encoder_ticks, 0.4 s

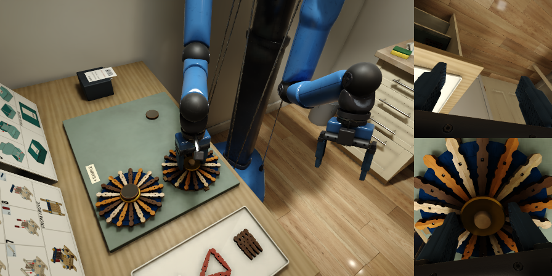R joints -38 23 79 0 -102 158, 467 90 53, 0 0 -100, 87 -50 0, 66. L joints 45 -4 140 0 -112 -45, 325 461 201, 29 29 -91, -4 96 29, 94. Torso joints 723. Base. Camera 873 402 693, -59 -38 -72, -61 79 8
1613,2306,2950,2050,889,3845,66,2559,1997,3646,2047,773,1535,94,723,0,0,2048

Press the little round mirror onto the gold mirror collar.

1627,2279,3023,2050,844,3831,66,2559,1996,3648,2047,773,1536,94,723,0,0,2048
